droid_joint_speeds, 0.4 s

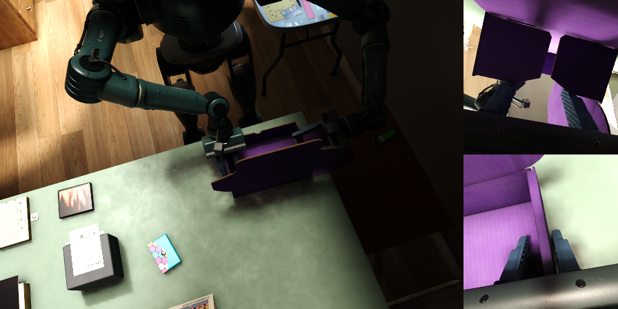R joints 111 15 -125 107 -118 60 -75, 510 -45 331, 57 -1 -82, -2 -100 0, 32. L joints 64 52 -73 78 -30 66 -89, 512 161 374, -2 -95 -30, 100 -1 -2, 59. Torso joints 439. Base. Camera 854 -88 1259, -39 6 -92, 28 96 -6

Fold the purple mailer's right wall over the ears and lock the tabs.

[0.00, 0.00, 0.00, 0.02, -0.01, 0.01, 0.01, 0.71, 0.00, 0.00, 0.00, 0.00, 0.00, 0.00, 0.00, 0.46, 0.000, 0.000, 0.000, 0.000]
